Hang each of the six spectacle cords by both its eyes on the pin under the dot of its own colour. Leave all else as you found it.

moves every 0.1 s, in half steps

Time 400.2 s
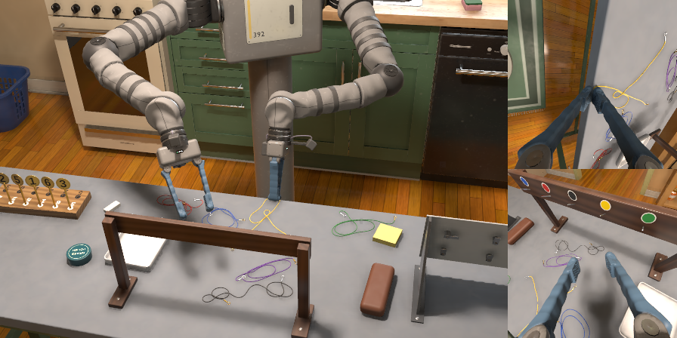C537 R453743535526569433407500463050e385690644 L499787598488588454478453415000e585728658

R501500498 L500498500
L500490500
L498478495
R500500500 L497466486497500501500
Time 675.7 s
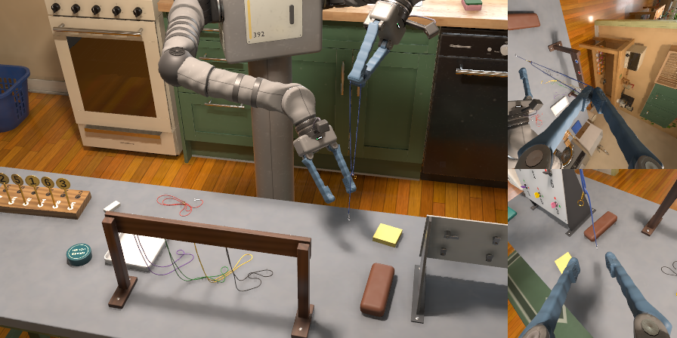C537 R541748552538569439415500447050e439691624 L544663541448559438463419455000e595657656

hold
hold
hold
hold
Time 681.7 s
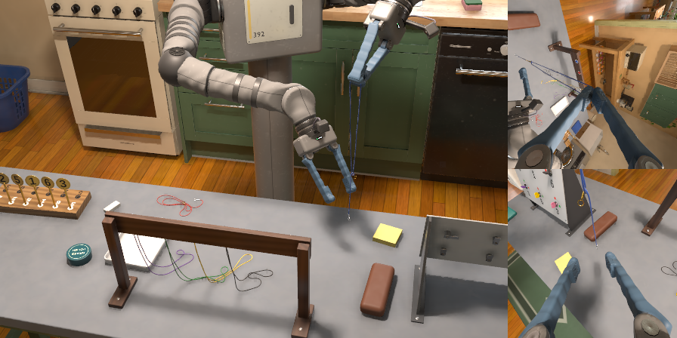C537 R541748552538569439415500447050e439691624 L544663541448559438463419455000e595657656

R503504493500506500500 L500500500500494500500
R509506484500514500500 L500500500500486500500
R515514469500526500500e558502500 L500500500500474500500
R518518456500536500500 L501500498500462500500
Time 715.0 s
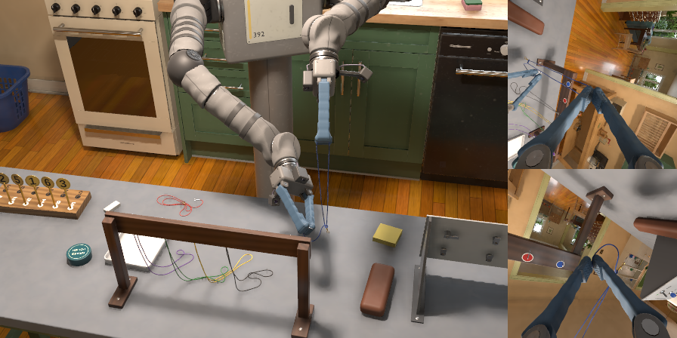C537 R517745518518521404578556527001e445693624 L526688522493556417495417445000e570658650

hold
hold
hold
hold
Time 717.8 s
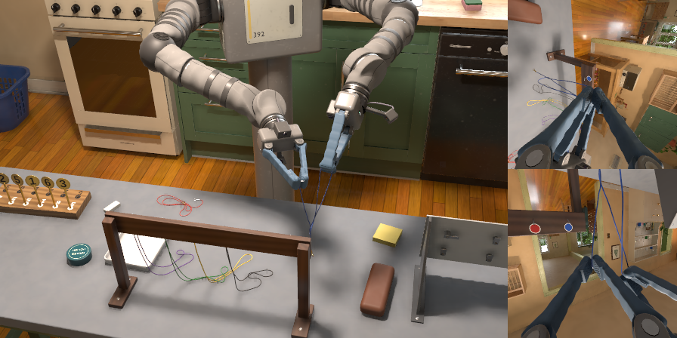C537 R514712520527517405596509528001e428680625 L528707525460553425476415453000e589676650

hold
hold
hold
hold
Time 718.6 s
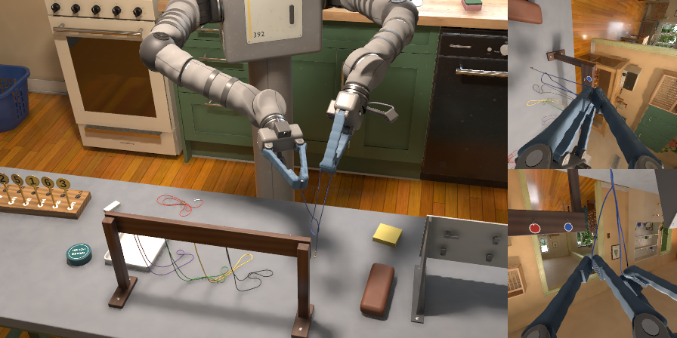C537 R514712520527517405596509528001e428680625 L528707525460553425476415453000e589676650

hold
L498494499
L496488498500498500500
R498504499499502502500 L494476498498496499500
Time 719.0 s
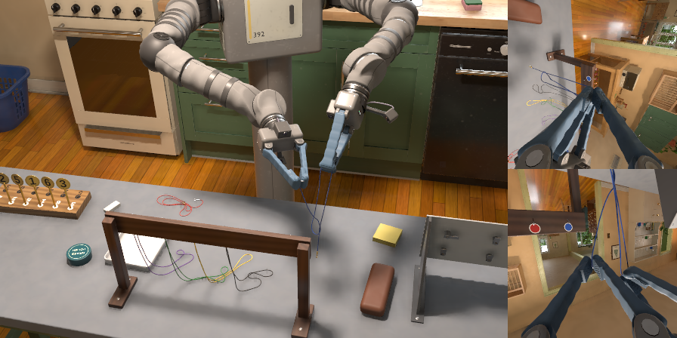C537 R514712519527517405596509528001e428680625 L528707524460553425476415453000e589675650

R495510496500502506500 L492468499498494499500
R492520494497504512500 L490460498498494499500
R487528490496506516500 L488456497500494500500
R483536489496506520500 L489454495500492500500
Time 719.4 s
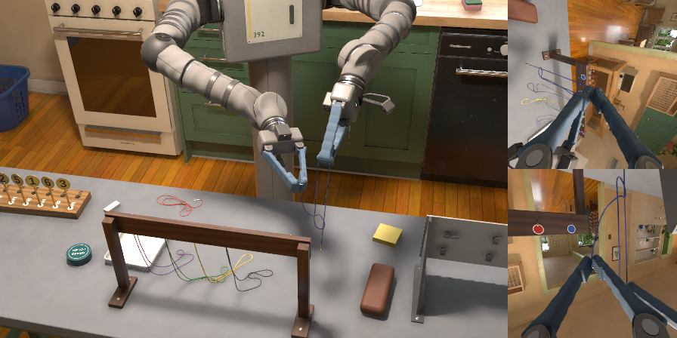C537 R513715519524518405595514526001e430681625 L527701524463552423477415453000e587672650

R482540486495508522500 L491452496497492501500
R484542487495508522500 L491452496497492501500
R482542486495508522500 L491454496497492501500e480468502
R482542486497508523500 L489452495497492501500e475466503
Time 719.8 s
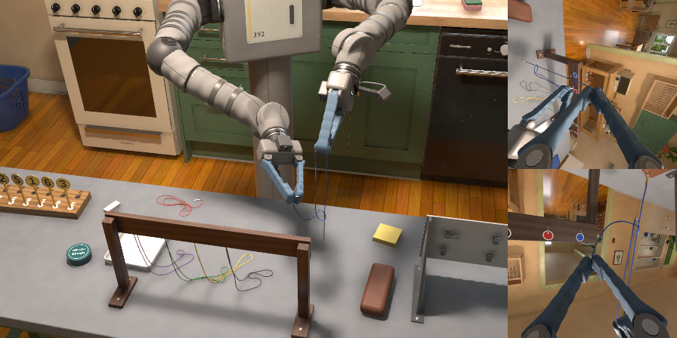C537 R510721517519518403594525523001e433684624 L526694524466551421480414453000e584667650

R481540488496508524500 L488452497497492501500
R481540488496508524500 L491452496
R482542486497508523500 L491458496500494500500
R482540486497506523500 L491464496500494500500
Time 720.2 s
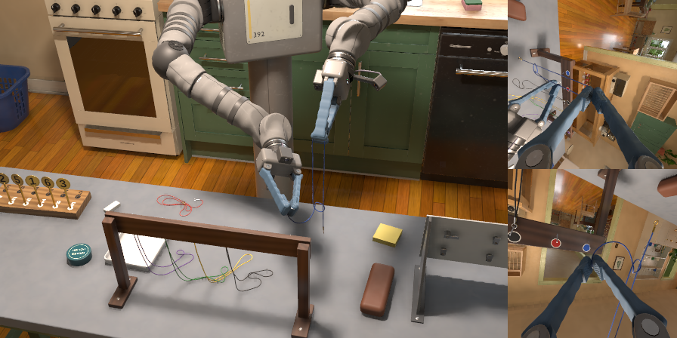C537 R507727515512518402591537518001e436687624 L524687523469550419482414453000e580663650

R483538484498506521500 L494474498
R483532478499504517500
R485526472499504513500
R488516467
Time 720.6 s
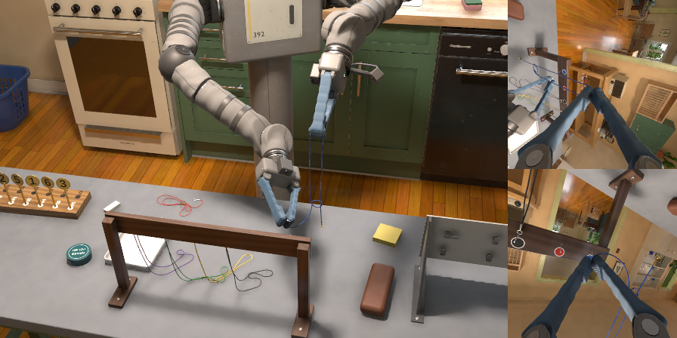C537 R505733512507518402587547515001e440689623 L523683523471550419483414453000e578661650

R488512465 L500498500
R491508470
R492506477
hold
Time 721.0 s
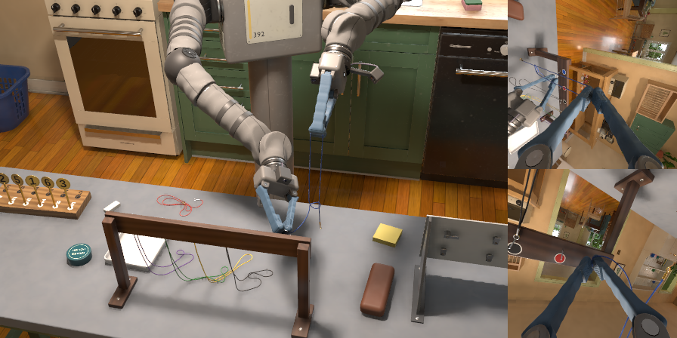C537 R503735506506518402586549514001e443692623 L523682523471550419483414453000e578661650

hold
R501498498
hold
hold
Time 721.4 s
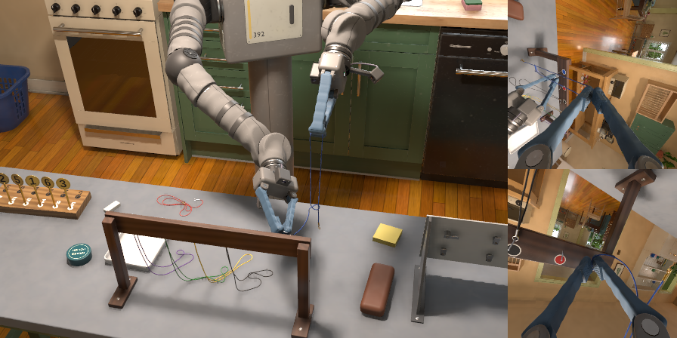C537 R502735505506518402586549514001e444692623 L523682523471550419483414453000e578661650

hold
R500500500
hold
hold
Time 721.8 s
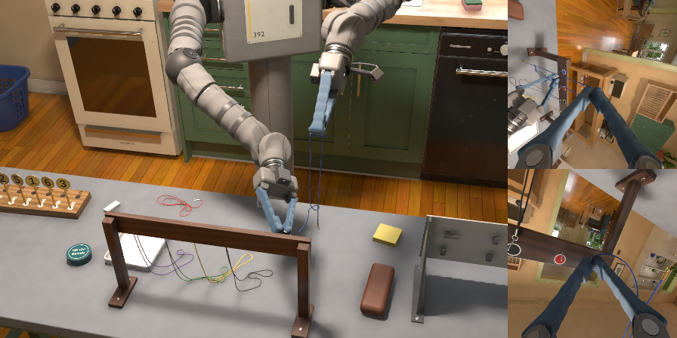C537 R502735505506518402586549514001e444692623 L523682523471550419483414453000e578661650

hold
hold
hold
hold
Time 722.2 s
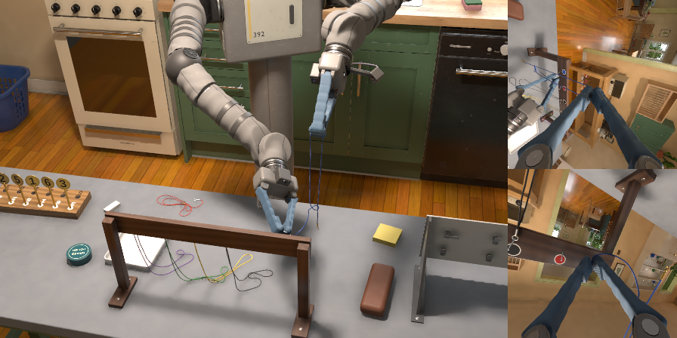C537 R502735505506518402586549514001e444692623 L523682523471550419483414453000e578661650

hold
hold
hold
hold
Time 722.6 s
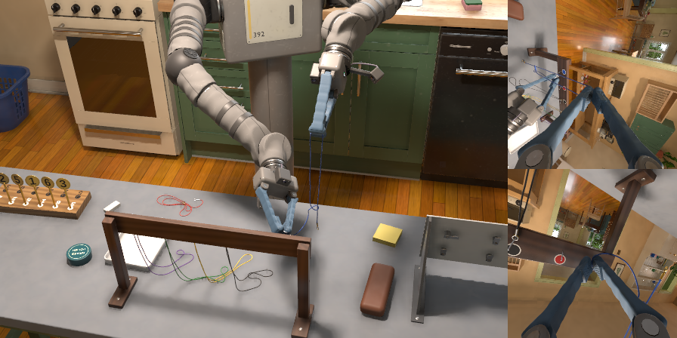C537 R502735505506518402586549514001e444692623 L523682523471550419483414453000e578661650

hold
hold
hold
hold
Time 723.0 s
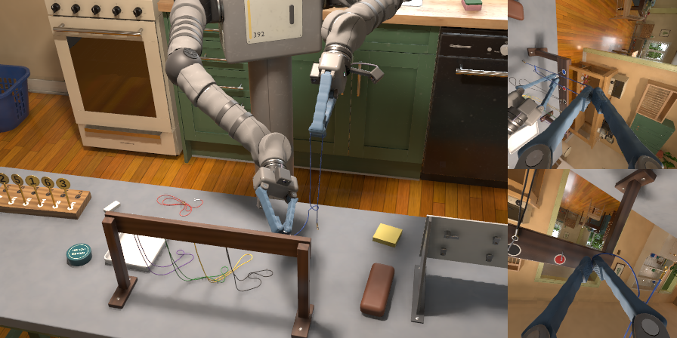C537 R502735505506518402586549514001e444692623 L523682523471550419483414453000e578661650

hold
hold
hold
hold
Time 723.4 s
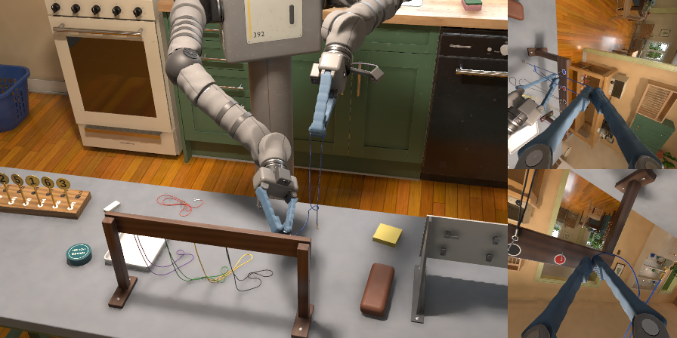C537 R502735505506518402586549514001e444692623 L523682523471550419483414453000e578661650

hold
hold
hold
hold
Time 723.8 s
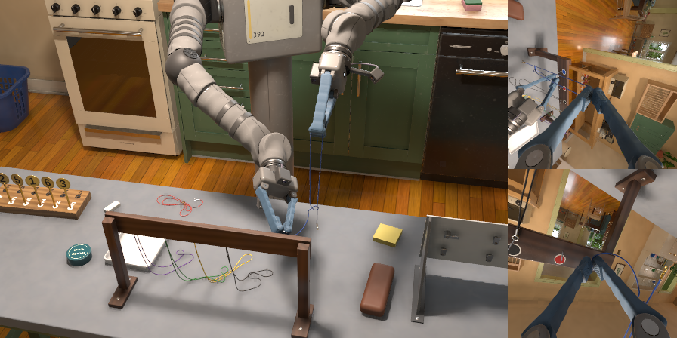C537 R502735505506518402586549514001e444692623 L523682523471550419483414453000e578661650

hold
hold
hold
hold
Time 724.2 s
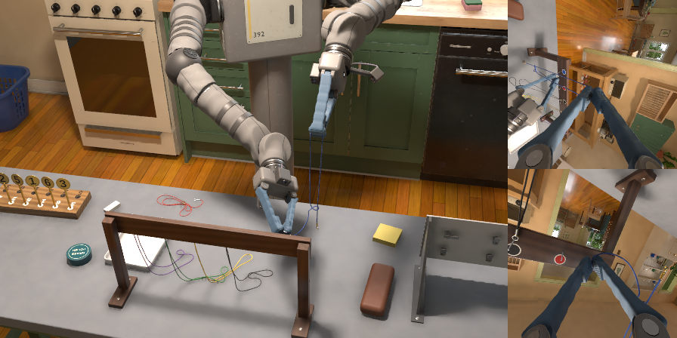C537 R502735505506518402586549514001e444692623 L523682523471550419483414453000e578661650

hold
hold
hold
hold
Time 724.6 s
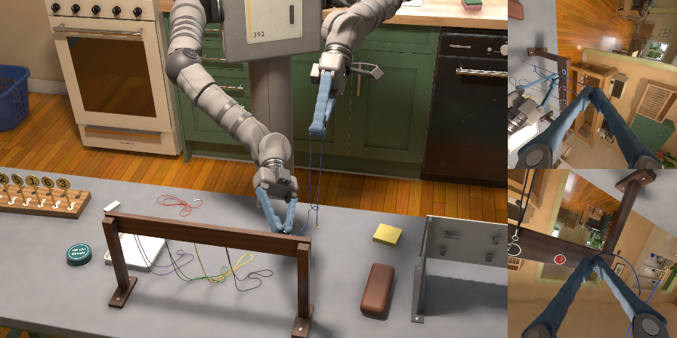C537 R502735505506518402586549514001e444692623 L523682523471550419483414453000e578661650

hold
hold
hold
hold
